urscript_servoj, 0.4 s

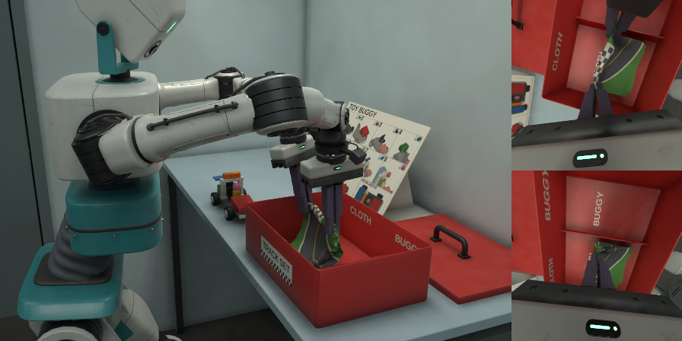R joints 110 26 -115 91 -73 70 137, 508 -111 889, 7 5 -100, -98 -20 -8, 4. L joints 93 21 -91 97 -95 81 -159, 483 15 892, 17 -12 -98, -82 -57 -8, 7. Torso joints 305. Base. Camera 136 -1157 1375, 18 94 -30, 98 -19 -1
servoj([1.9262, 0.4612, -2.0103, 1.5934, -1.2814, 1.2192, 2.3953]) # right
rq_move(246) # right
servoj([1.6206, 0.3590, -1.5801, 1.6855, -1.6643, 1.4182, -2.7737]) # left
rq_move(242) # left
set_torso([0.305])
set_base([0.000, 0.000, 0.0000])

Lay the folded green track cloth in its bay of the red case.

servoj([1.7875, 0.3577, -2.0306, 1.3772, -1.3420, 1.1348, 2.3124]) # right
rq_move(255) # right
servoj([1.5373, 0.3264, -1.6488, 1.5332, -1.7855, 1.3177, -2.7951]) # left
rq_move(243) # left
set_base([0.000, 0.000, 0.0001])
